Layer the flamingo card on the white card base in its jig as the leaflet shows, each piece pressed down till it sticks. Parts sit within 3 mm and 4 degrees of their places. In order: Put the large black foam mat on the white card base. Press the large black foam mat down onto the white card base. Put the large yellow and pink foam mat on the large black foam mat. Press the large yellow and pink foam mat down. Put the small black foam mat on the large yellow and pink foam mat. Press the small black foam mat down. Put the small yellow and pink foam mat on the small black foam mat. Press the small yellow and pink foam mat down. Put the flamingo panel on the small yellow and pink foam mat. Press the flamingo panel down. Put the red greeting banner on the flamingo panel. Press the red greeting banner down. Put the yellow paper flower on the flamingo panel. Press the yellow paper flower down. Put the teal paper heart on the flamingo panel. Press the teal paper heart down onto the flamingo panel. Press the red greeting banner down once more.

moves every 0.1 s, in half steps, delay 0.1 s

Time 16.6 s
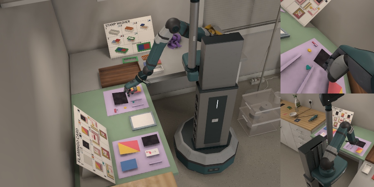C542 R450830618478597494405477479000t521545580i517548625m507544575e533710642

hold
hold
R501502486500498500500
R501506472500496500500
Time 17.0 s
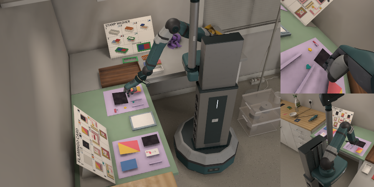C542 R449830618478598495405478477000t521545580i517548625m507544575e532710642

R502512467500494500500
R502516470500494500500
R501518481
R501518490
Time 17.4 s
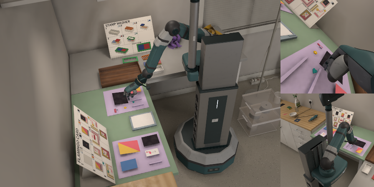C542 R449833612479598494406478473000t521545580i517548625m507544575e532713639

R501514497
R500508500
R500504500
hold
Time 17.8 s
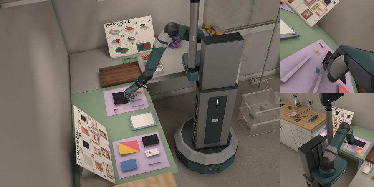C542 R450835611479598494406478473000t521545580i517548625m507544575e530715638

hold
R496502497
R490502494
R484502488
R481502486500498500500i500502501
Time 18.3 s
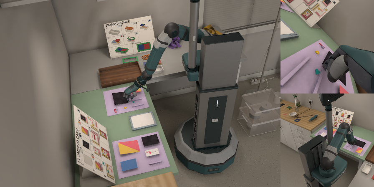C542 R448835610479598494406478473000t521545580i517546624m507544575e530716638

R479502482
R476500481500498500500
R473500483i499503501
R473500483
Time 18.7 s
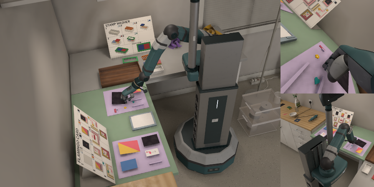C542 R443835607479598494407478472000t521544580i518547624m507544575e529718637

R473498485501498502500
R474498487
R485498493i500499500
hold
